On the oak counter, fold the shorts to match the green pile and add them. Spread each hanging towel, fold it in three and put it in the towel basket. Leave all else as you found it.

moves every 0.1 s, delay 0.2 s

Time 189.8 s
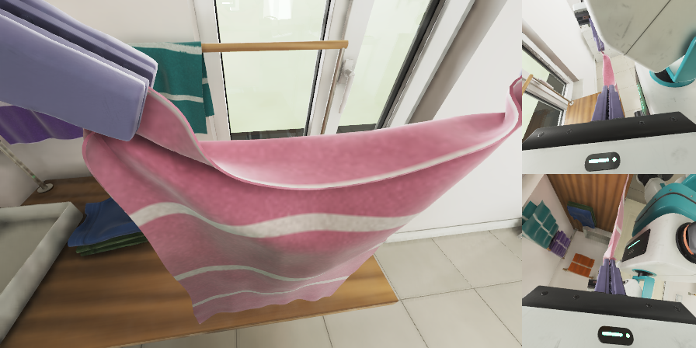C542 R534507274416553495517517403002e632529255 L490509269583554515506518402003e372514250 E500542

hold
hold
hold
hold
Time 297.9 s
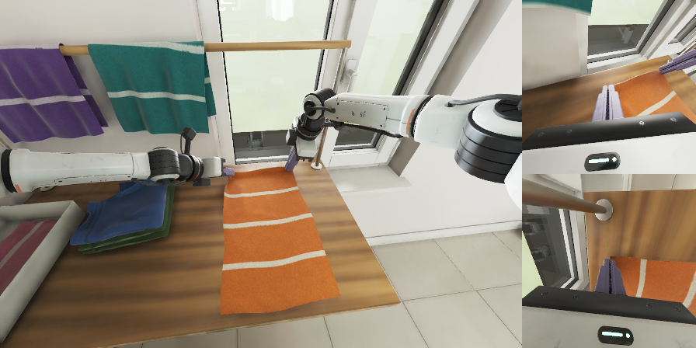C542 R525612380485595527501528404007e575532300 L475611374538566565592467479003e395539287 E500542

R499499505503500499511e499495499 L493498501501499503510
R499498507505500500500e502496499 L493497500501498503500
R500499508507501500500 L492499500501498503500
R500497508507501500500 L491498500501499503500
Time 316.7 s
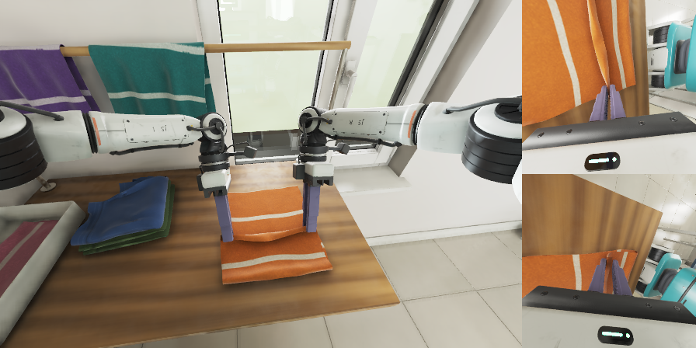C542 R532612321500585448512448415021e577532300 L481613314513586450509449415010e420534298 E500542

R499500508502500501500 L499499508502500500500
R499499510504500500500 L499499510503500500500
R499498512505500500500 L499498512505500501500
R498497514506500501503 L498497513506500501503
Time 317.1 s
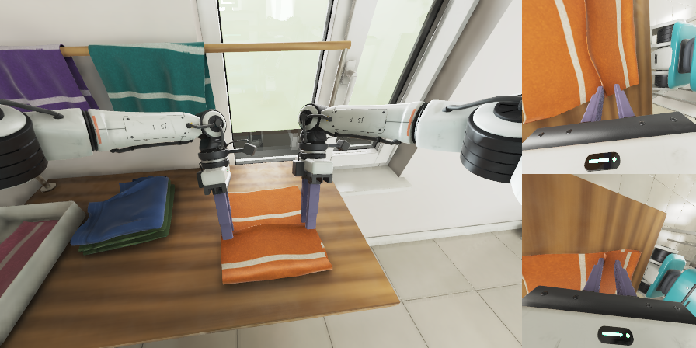C542 R532612324499587451513452413026e576532300 L481612318513587453509452413026e420534298 E500542

R498498514506500501500 L498497514506500501500
R498498513506500500500 L499498513506499501500
R499498510505500500500 L499498510505499500500
R499498506503500501500 L499499506503500500500
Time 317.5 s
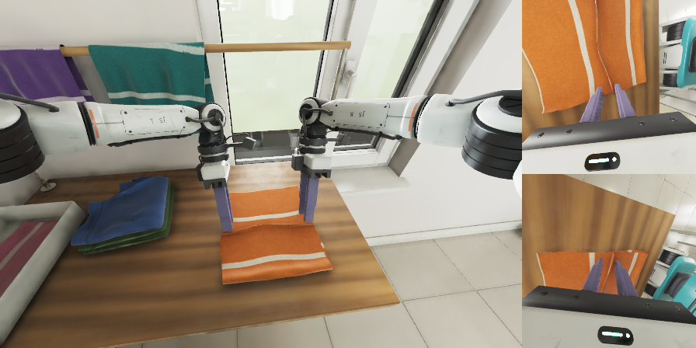C542 R531611331499591459513460409029e576530300 L480611324512591461510460409029e420531298 E500542

hold
L500500501
hold
hold
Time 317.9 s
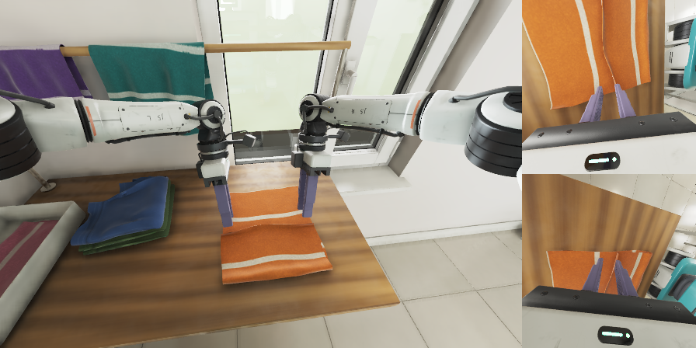C542 R531611332498592462513463408029e576529300 L480611325512592464510462408029e420531298 E500542

R499499508503501500503 L500499507503500501503
R498497517507501500505 L500497517507500501505
R497494525511500500500 L499495527511500502500
R496494532513500501507e495490499 L499493534513500503507e508488500
R496494533513500501500 L499494534513499502500e509488501
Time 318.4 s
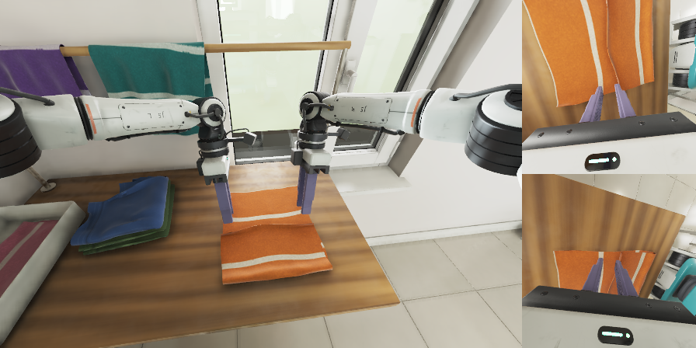C542 R530610337498595469513469406029e575528300 L479610330510595470511469405029e421529298 E500542

R496496530512500500500 L499496531512499502500
R496500525510500500500 L499500525510500502500
R498503520508500501500 L499503520508500502500
R498506516507501501500 L499506517507500501500
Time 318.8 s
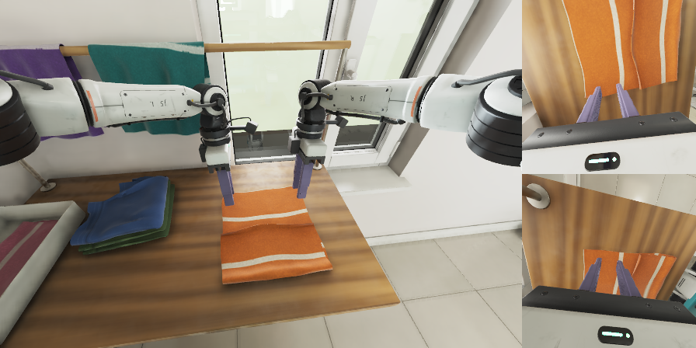C542 R528608352497599488513489401036e572525300 L479608346506599490512489401036e425525299 E500542

R499507515506501500500 L499507515505500501500
R498506511504500500500 L499506511504500501500
R499504507503500500500 L500504507503500500500
R499502503 L499502503502500500500
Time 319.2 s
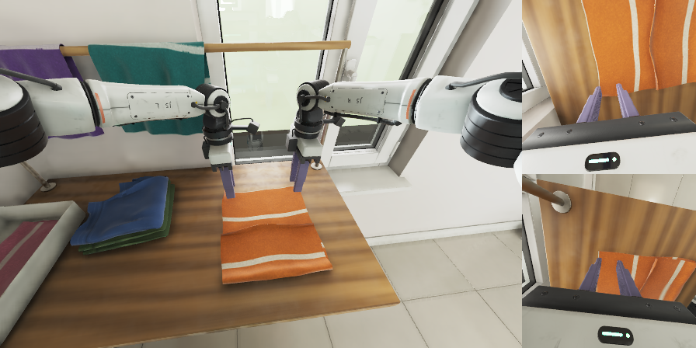C542 R527610358496600496512497401036e572527300 L479610352505600497512497401036e427526299 E500542

R500501501 L499501501
hold
hold
R500503500 L500503500
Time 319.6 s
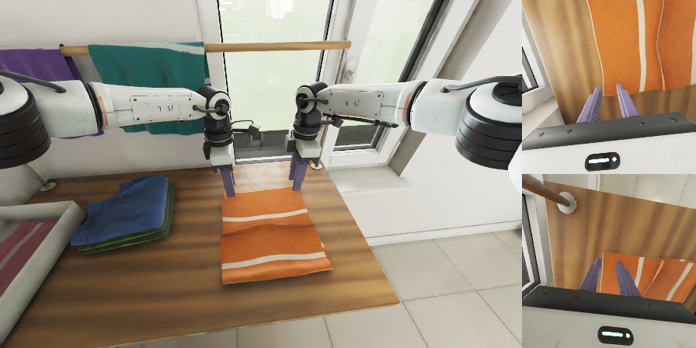C542 R527611359496600498512499401036e571527300 L478611353505600500512499401036e426526299 E500542

R499507501 L500507501
R499511501 L500511502
R499512502 L500513502
R500511502 L500511502
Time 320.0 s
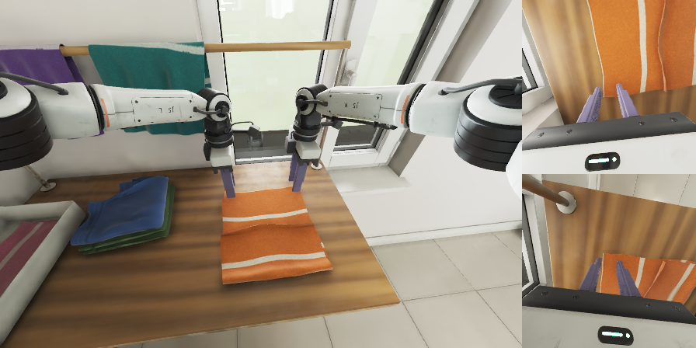C542 R527614360496600498512499401036e571529301 L478614354505600500512499401036e427528299 E500542

R500508501 L500508502
R500504500 L500504501
R500502500
hold
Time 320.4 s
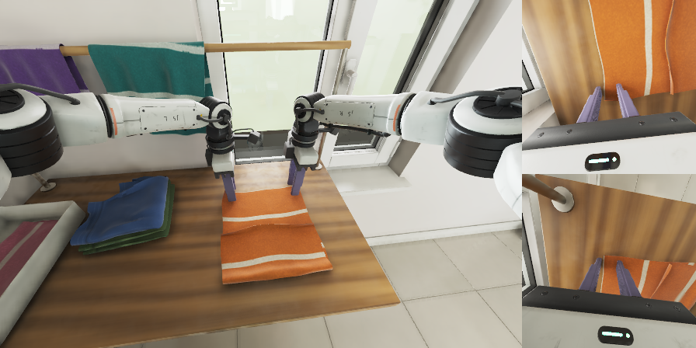C542 R527617360496600498512499401036e570531301 L478617355505600500512499401036e428530300 E500542

R500502500500500500496 L500502500500500500496
hold
R500502500500500500493 L500502500500500500493
hold
R500502499500500500495 L500502499500500500490
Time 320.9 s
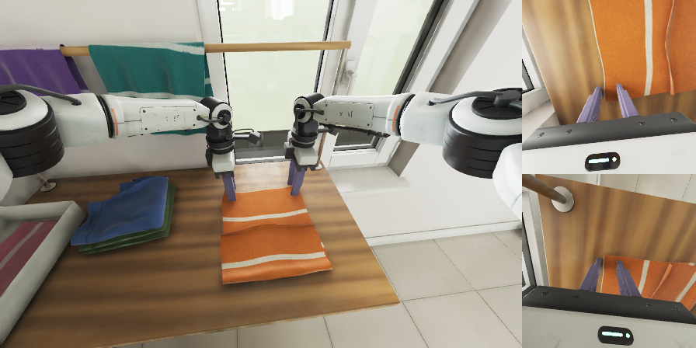C542 R527617360496600498512499401029e570531301 L478617355505600500512499401029e428530300 E500542

hold
R501502499500500500497 L500502498500500500495
R501502498
R501502498500500500496 L499502499500500500496
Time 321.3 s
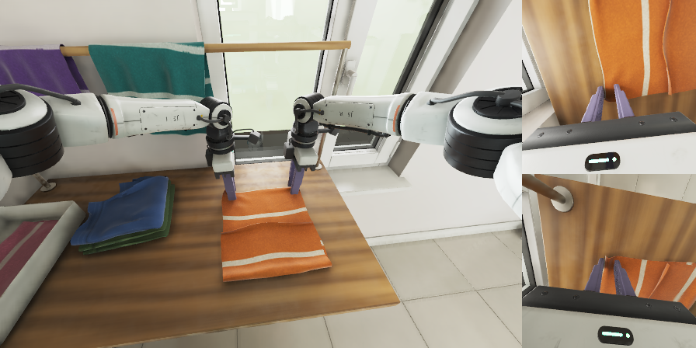C542 R527617360496600498512499401021e570531301 L479617354505600500512499401021e428530300 E500542

L499502498
R501502499500500500497 L499502498500500500496
L499502498
R501502499500500500493 L499502499500500501493
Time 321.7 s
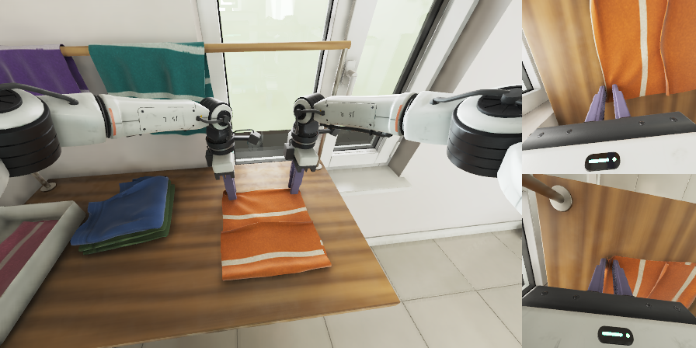C542 R527617359496600498512499401013e571530301 L479617353505600500512499401014e427529300 E500542

R501502498500500500493 L499502498500500501493
hold
R501502498500500500495 L499502498
R502502497 L499502497
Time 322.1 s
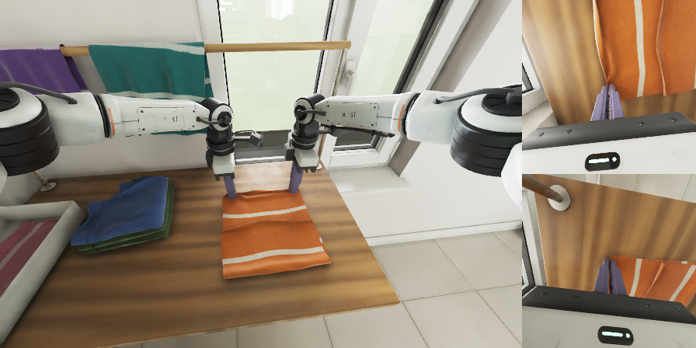C542 R527617359496600499512499401004e572530301 L479617353504600500512500401004e427529300 E500542

R502502498 L499502497
hold
hold
R502498499 L499498499
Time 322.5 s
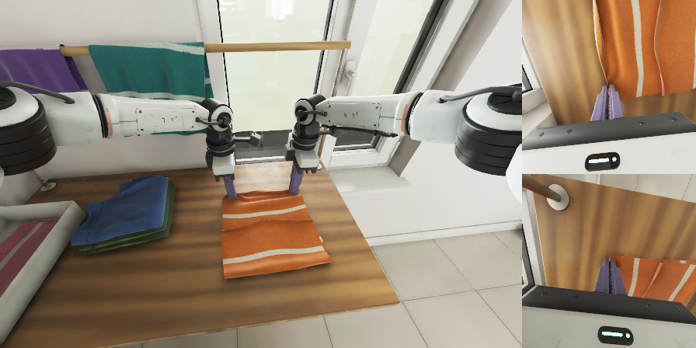C542 R527617358495600499513499401003e573529301 L479617352504600500512500401004e426529300 E500542

R502493498500500500500 L499493498500500499500
R503486498501500501500 L500486498502500499495
R503481497502500502500 L500481497502499499500
R503479497502500502500 L500479496502499499500
R503479496502500501500 L500480495502500499500
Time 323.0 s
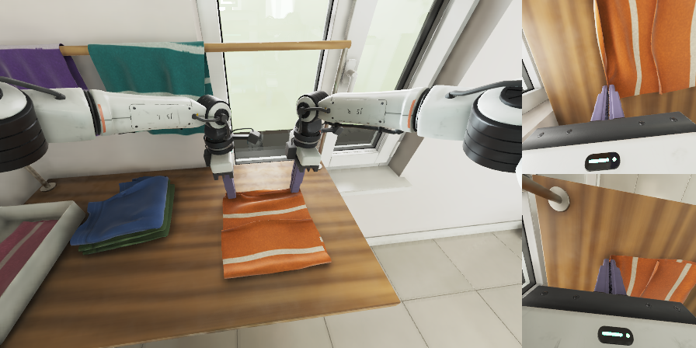C542 R527613357494600500513501401003e577525299 L479612351506600502512501401003e423525298 E500542

R503479492502500500500 L500480493502500500500
R503479489502500500500 L500480489502500501500
R503480486503501500500e514479490 L501480485503500501500
R503481482503501500500 L501480482503500501500
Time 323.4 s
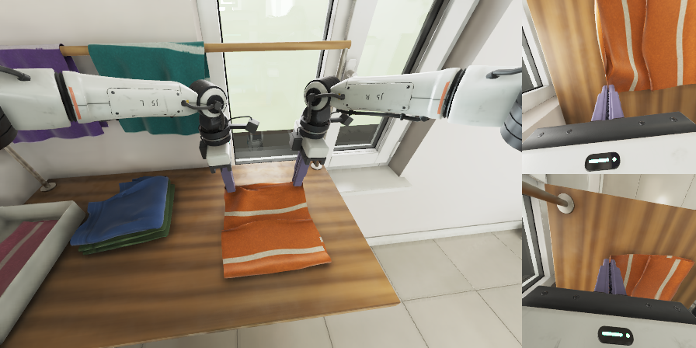C542 R528603354492600504513505401002e583519296 L480603348507600505513505401003e419519296 E500542

R504483479503500500500 L501483479503500501500
R504486479503500500500 L501487478503500501500e491483490
R504490478503500500500 L501490477503500501500e493484491
R504493476503500500500 L502493476503499501500e493486491
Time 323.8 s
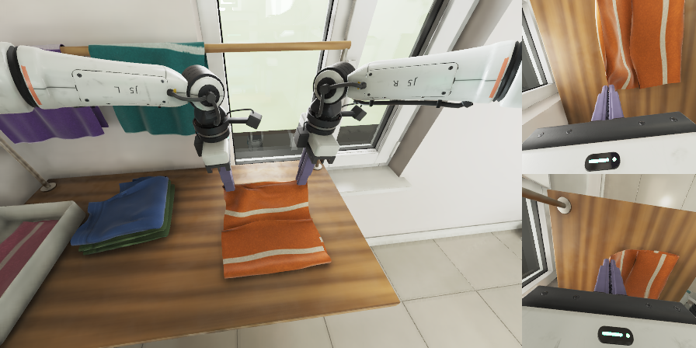C542 R529595345491599510512511401002e590511291 L481595339506599512512511401003e415511292 E500542

R505495475504500500500 L502495475504499501500
R505496473504500500500 L502497473504500501500
R504497473504501500500 L502497473504500501500
R504499476504501500500 L502499475504500501500
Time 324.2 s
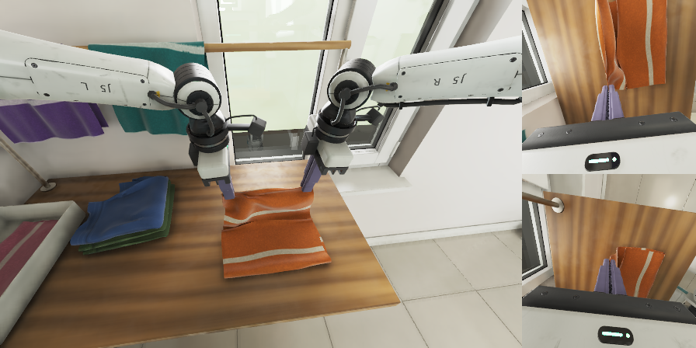C542 R530592335490598515512516402002e598506284 L482592329505598517513516402003e412506288 E500542

R504502478504500500500e510491488 L502502477504500501500
R504506480504500500500 L501506479503499501500
R503510483504500500500 L501511480503499501500
R503514484504501500500 L501515481504500501500
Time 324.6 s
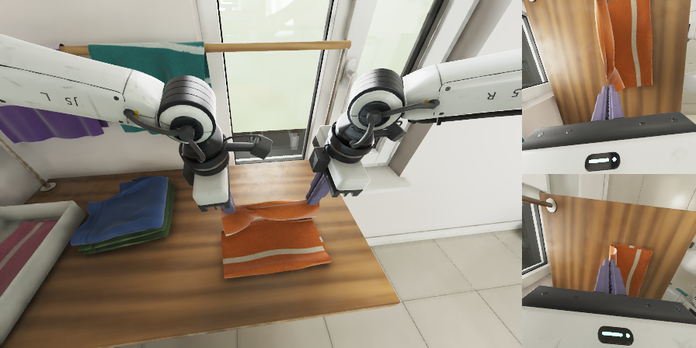C542 R532593325490597522511523403002e603503279 L483593319505597524513523404003e411502286 E500542

R503516484503500500500 L501516482503500501500
R504517484503500500500 L501516483503500501500e510498503
R504518484e504509502 L501518483e512499504
R504519484502501499500e506515505 L501519483502500501500
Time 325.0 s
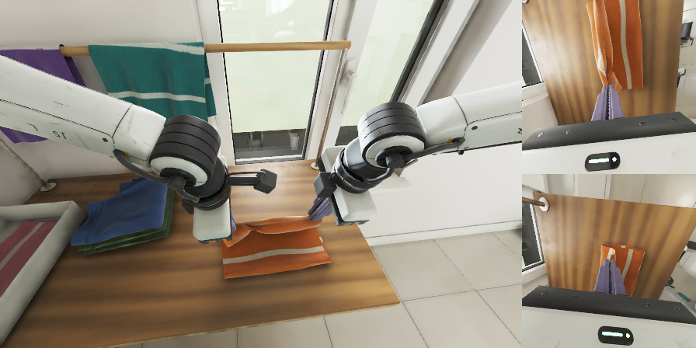C542 R533600317489595528511529405002e605503278 L484600310504595530513529405003e415501287 E500542

R503519485502500499500 L501520484
R503519485502500500500 L501519485502500500500
R503516487 L500516487
R502511490501501499510e504511504 L500511490501499501510
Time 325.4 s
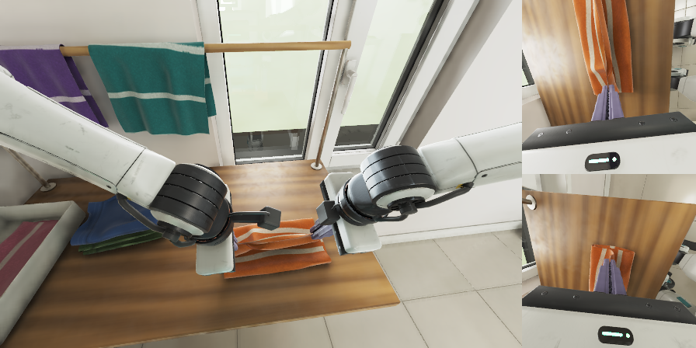C542 R533607311489595530511531406002e607509280 L485607304503595532513531406003e420503290 E500542

R502506494501500499506 L500506493500499501506
R502502497500500500513 L499503496500500501513
R501500497 L500501497
R500500497500500500509 L500500497499500500512
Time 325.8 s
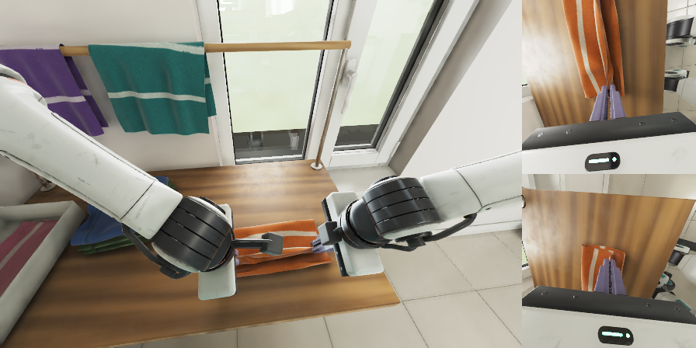C542 R534611307489594531511533406013e608513280 L485611300503594533513533406010e423505291 E500542

R500500497499500499500 L501500496
R500500495498500499511 L501499495498500499506
R501499494497500500500 L501499494497501499500
R501498493496500500504 L501498493496501500504
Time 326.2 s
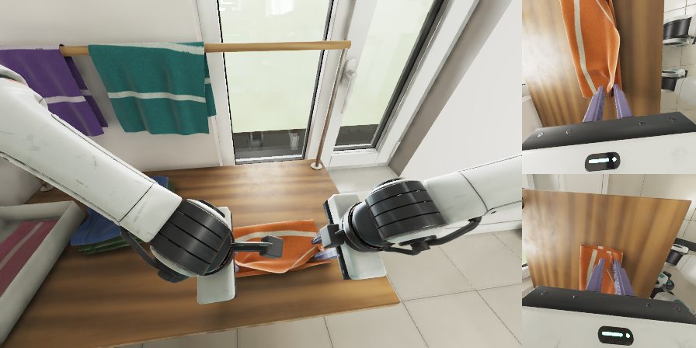C542 R534611305490595530511531406028e608512280 L485611298503595532513532406028e423505291 E500542

R501498492495500499500 L501498492495500500500
R501498492494500499504 L501498493494499500504
R501497492494500499500 L501497493494500500500
R501496493494500499504 L501496492494500499504
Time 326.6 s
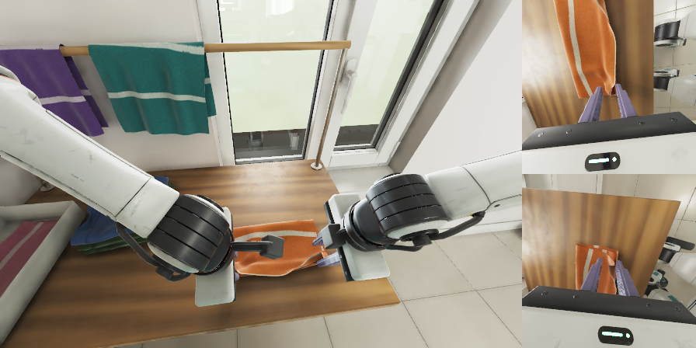C542 R535610302490597524511525404036e608511280 L486610295504597526513525404036e421505291 E500542

R501496494494500499500 L500496493494500499500
R501496496494500498503 L500496496494500500503e495498498
R500495500494500498500 L500496500494500500500
R500495504495499499504 L499495503495500500504
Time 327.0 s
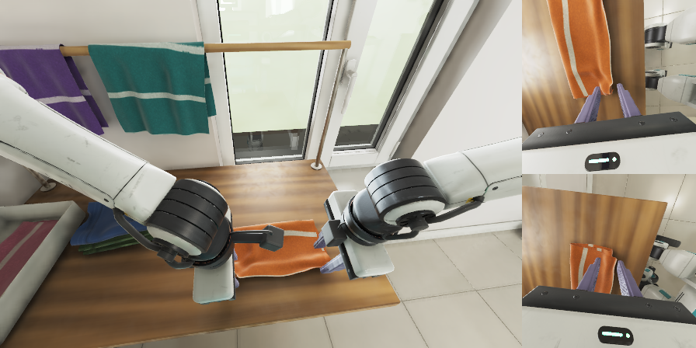C542 R535608299492599515511516402043e608510279 L486608292504599517513516402043e418505290 E500542

R500495507496499499500 L499495506495500500500
R500495508496500499503 L499495508496501500503
R500496507 L498496508497501500500
R500497506498500500500 L498497506498500500500
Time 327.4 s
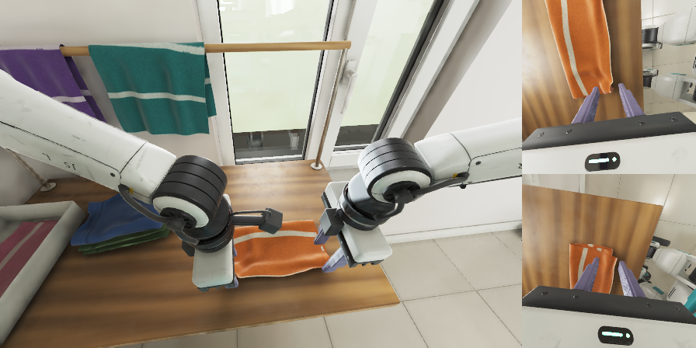C542 R535606301494600507512508401050e607510280 L486606294504600509513508401050e415506289 E500542

L499498503
hold
R500500500
Re498496499
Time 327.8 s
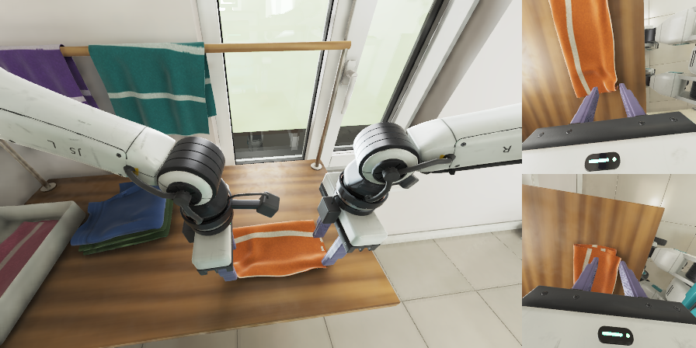C542 R535605303494600505512505401050e607510281 L485605296505600506512506401050e414507289 E500542

hold
hold
R499506498500500500503 L501506500500500500503
R498513497500500500504 L502513499500500500504
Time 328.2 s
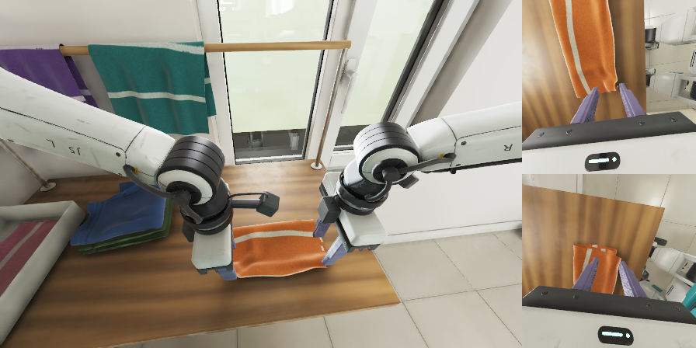C542 R535605303494600505512506401050e606509280 L485605296505600506512506401050e414507289 E500542

R498517497 L503517498
R497518496 L502518499500500499500
R498515497 L501515499e504505504
R500512499 L500512499
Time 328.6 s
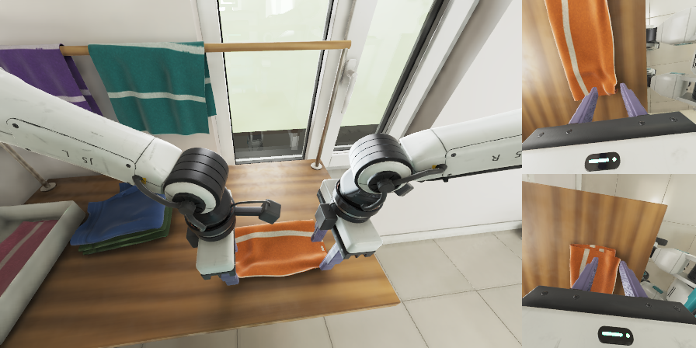C542 R534610302494600505512505401054e604512283 L486610296505600506512506401054e416510291 E500542

R501509500 L501509500
R500508500 L500508500
R499506501 L499506500
R500504501 L500504500
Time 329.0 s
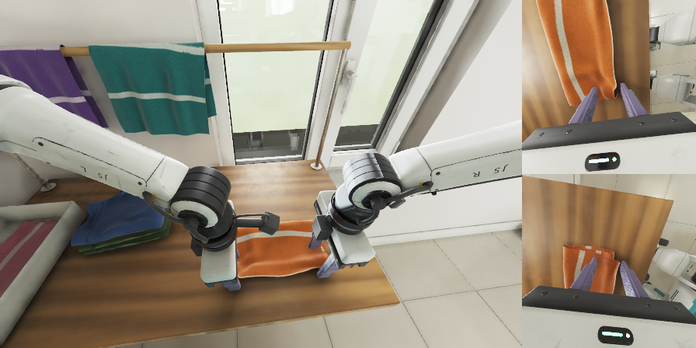C542 R534616301494600505512505401054e603514285 L486616295505600506512506401054e417512293 E500542

R500502500
hold
hold
hold
R500502500500500501494 L500503500500500500494
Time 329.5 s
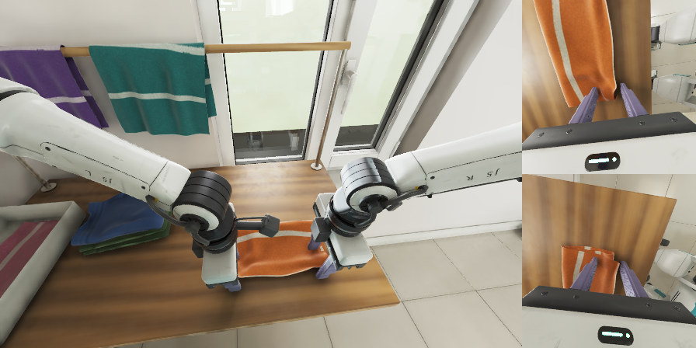C542 R534617302494600505512506401054e603515285 L486617296505600506512506401054e418512293 E500542

hold
hold
hold
hold
hold
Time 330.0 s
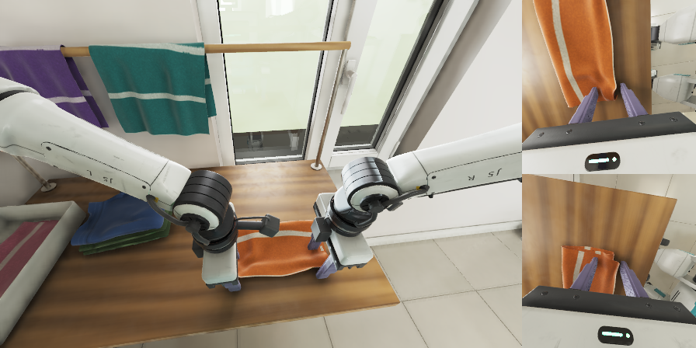C542 R534617302494600505512505401048e604515285 L486617295505600506512505401050e418512293 E500542

R500502501500500500493 L500503502500499500494
R500502502 L500502503
R500502503500500500495 L499502503500500500493
R500502504 L499502504501500500500
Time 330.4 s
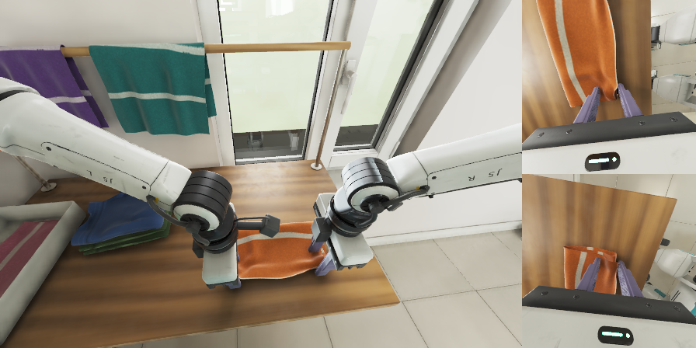C542 R534617302494600505513506401041e603515285 L486617296505600506513506401043e418512293 E500542

R500502503501500500494 L499503503501500500494
R500502503 L499503504
R500502503501500500494 L499502503500500500495
R500502504 L499503504501500500500
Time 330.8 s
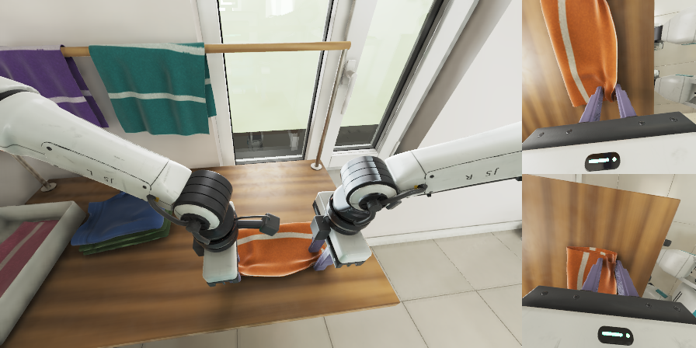C542 R534617303494600507513507401030e603515285 L486617297505600508512507401029e418512293 E500542

R500502503501501500495 L499503503501500500494
R500502503 L499503504501500500500
R500502503501500501493 L499503503501500500494
R500502504502500501500 L499503504502500500500
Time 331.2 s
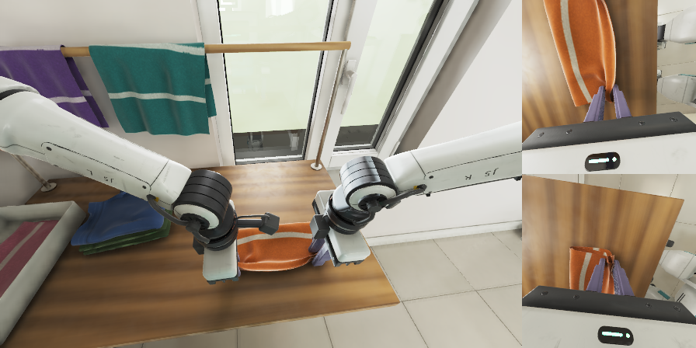C542 R534617305494599508512509401019e603515285 L486617298505599510512509401019e418512293 E500542

R500502503503500500493 L499503503502499501493
R500502504503500500493 L499503504503499501493
R501503503503500500500 L499503504504500501495
R501503503504500500500 L499503503504500500495
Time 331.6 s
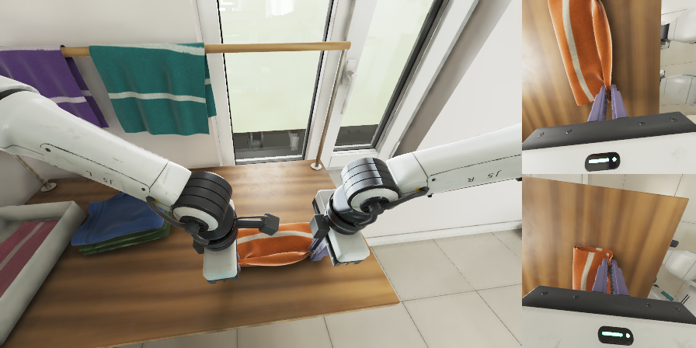C542 R533617306493599513512514402006e603515285 L486617300504599514513513402011e419511293 E500542

R501503503504500501500 L499503503504500500495
L498503504503500501500
R501503501501501500490
hold
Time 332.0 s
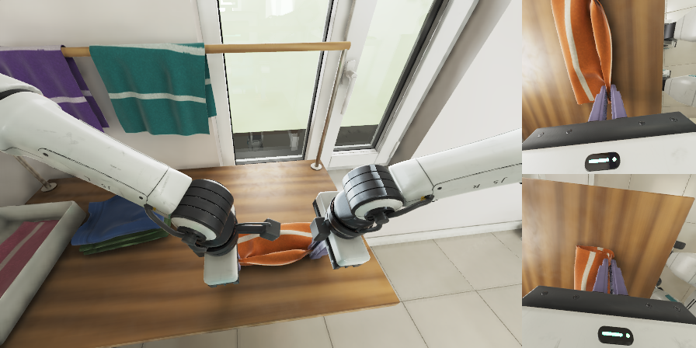C542 R533617307491598518512519403006e604515285 L486617301504598519513518402009e420511294 E500542

R501503501
hold
hold
R501499502 L498499503501500500500
R501494503501500500500e500493497 L498494504
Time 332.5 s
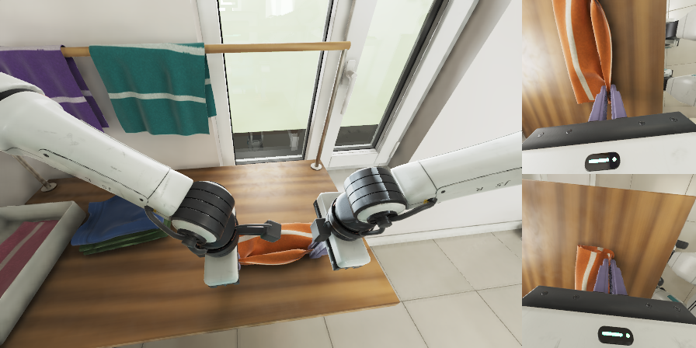C542 R533617307492598519511519403004e604515285 L486617301503598519513519403009e420510293 E500542

R501487504502500500500 L498488504502500500500
R501481503502500500500 L498481504
R501479504502500500500 L499479504502499501500e497484492
R501480504502500500500 L499480504503500501500
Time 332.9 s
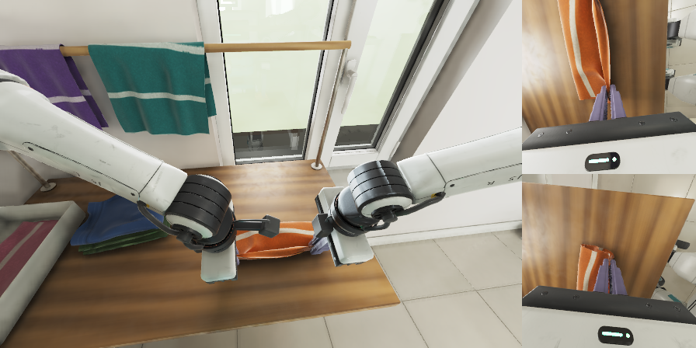C542 R533611308491597521511522403004e605511282 L485611302504598522513521403008e418507291 E500542

R501484503 L499484503
R501489502501500499500 L498489502501500500500
R501495501 L499495501
L499499500
